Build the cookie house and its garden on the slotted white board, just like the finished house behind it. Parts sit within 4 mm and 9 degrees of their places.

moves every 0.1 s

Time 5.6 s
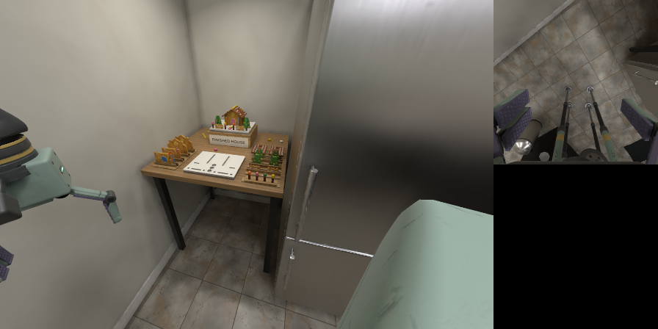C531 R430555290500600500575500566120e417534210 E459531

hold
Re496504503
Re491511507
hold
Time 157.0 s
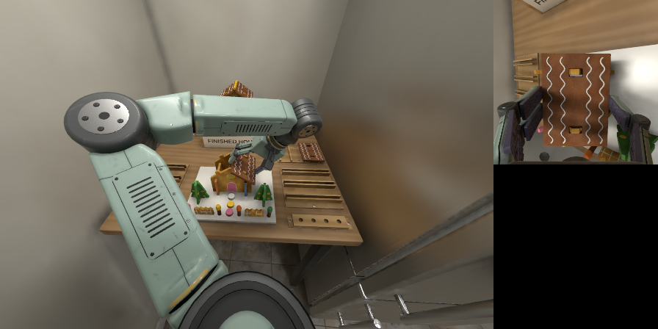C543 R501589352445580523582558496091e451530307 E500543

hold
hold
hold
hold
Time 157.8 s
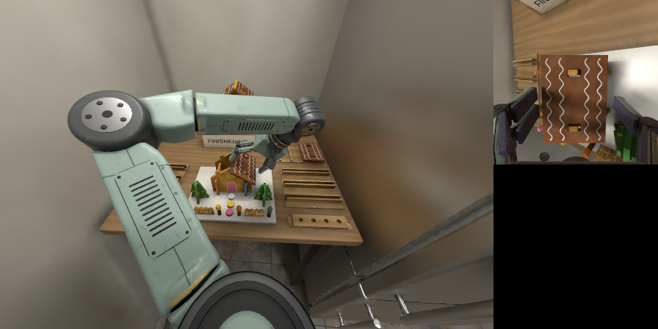C543 R503588352445580523582557496104e452530308 E500543

R536493514500500492503
R545503525500500488500
R548511532499500488500
R549512533499500488500
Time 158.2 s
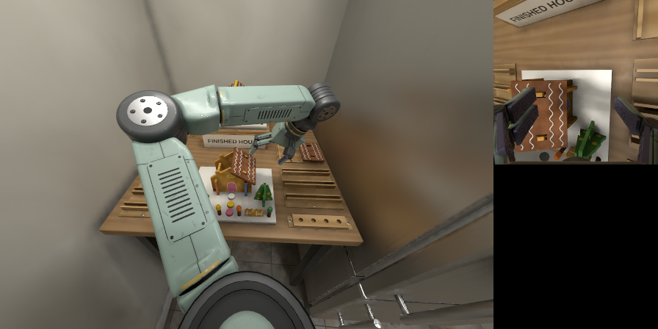C543 R522588363458588522590544496107e461532316 E500543

R549513533500500488500
R549513534500501488500
R548514534500501488500
R548513533501500488500
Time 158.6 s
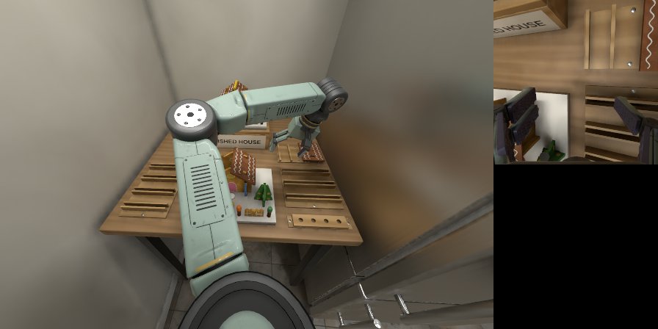C543 R543594377474594521596528496107e475540326 E500543

R548513533501500488500
R548513534501501488500
R549514534500501488500
R549514533500500488500
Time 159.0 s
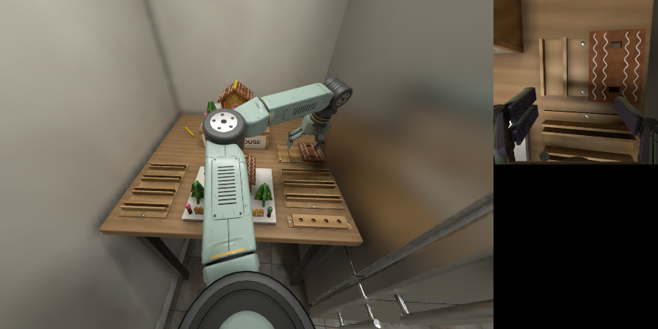C543 R563599391489597520599512496107e490548333 E500543

R543515530501500488500
R535516526501500490500
R523517517501500494500
R513517509501501497500
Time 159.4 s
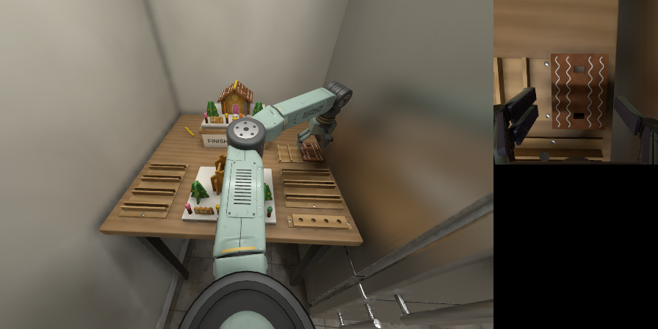C543 R576605400500598520600501496107e502554335 E500543

R505511505
R502504502
hold
hold
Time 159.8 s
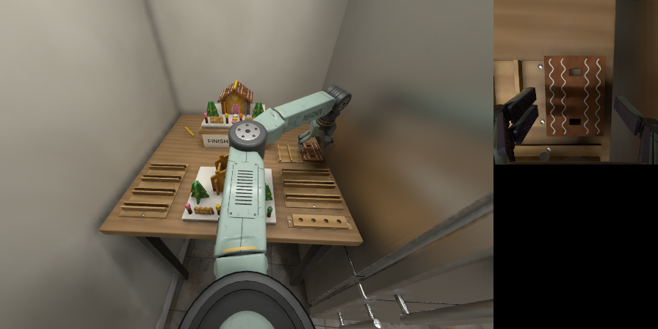C543 R577607400501598521600500495107e503556336 E500543

R499507500
R499513500
R500514500
R500509501500500500483
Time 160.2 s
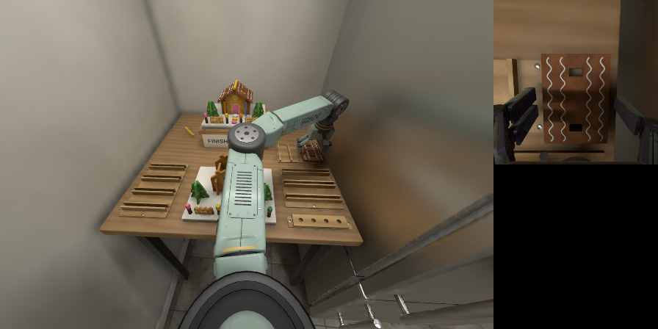C543 R577612400501598521600500495107e502558336 E500543

R500504500
hold
hold
hold
